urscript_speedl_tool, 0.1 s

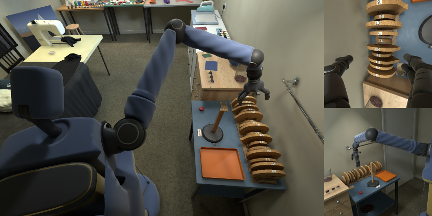R 583 785 693, 34 94 -4, -93 34 10, 137, tips 0 -80 176, 15 79 178, -15 79 178. Base. Camera 1060, -4 77 64, 100 5 0

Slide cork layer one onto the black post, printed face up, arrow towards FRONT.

speedl(in_tool([-0.065, 0.053, 0.119, 0.00, -0.03, -0.08]), a=5)
rq_move(26)
set_thumb([0.000, 0.000, 0.000])
set_index([0.000, 0.000, 0.000])
set_middle([0.000, 0.000, 0.000])
set_base([0.000, 0.000, 0.00])
